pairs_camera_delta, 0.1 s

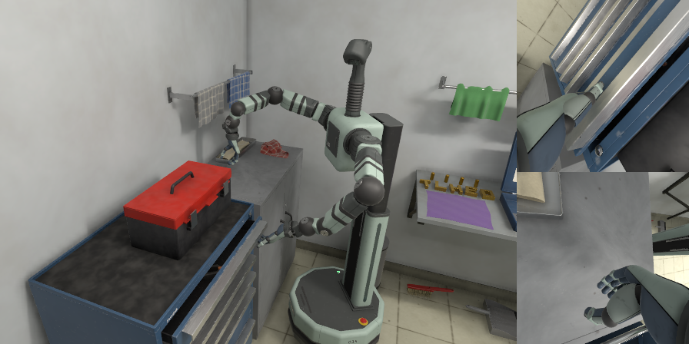R -165 -63 1778, -62 77 14, 75 53 40, 36, tips 12 15 104, 18 64 105, 3 64 105, -10 64 102. L -5 220 1353, -91 -38 19, 24 -83 -50, 0, tips 54 -81 67, 19 -67 88, 4 -71 93, -11 -65 89. Base. Camera 1734, 2 -90 -44

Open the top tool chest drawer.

R: position x=+1 y=+0 z=+0 rotation rx=-0.1 ry=+0.0 rz=+0.0 grip=+1 thumb thumb_x=+0 thumb_y=+0 thumb_z=+0 index index_x=+0 index_y=+0 index_z=+0 middle middle_x=+0 middle_y=+0 middle_z=+0 | L: position x=+24 y=+3 z=-8 rotation rx=+0.0 ry=+0.2 rz=-0.3 thumb thumb_x=+0 thumb_y=+0 thumb_z=+0 index index_x=+0 index_y=+2 index_z=-1 middle middle_x=+0 middle_y=+0 middle_z=+0 ring ring_x=+0 ring_y=+3 ring_z=-1 | base forward=+0 left=+0 turn_left=+0.0
